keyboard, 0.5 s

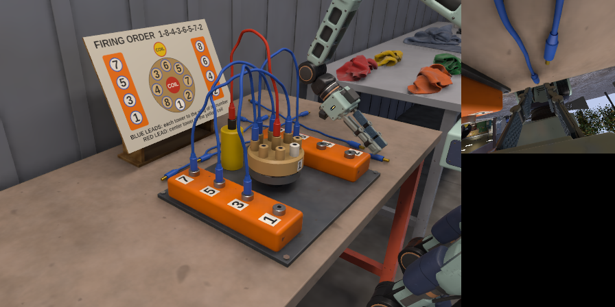R 407 462 980, 61 61 -50, 64 -1 76, 32. Base. Camera 1311, 0 45 89, 100 0 0

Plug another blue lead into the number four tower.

> d1 f23 w1
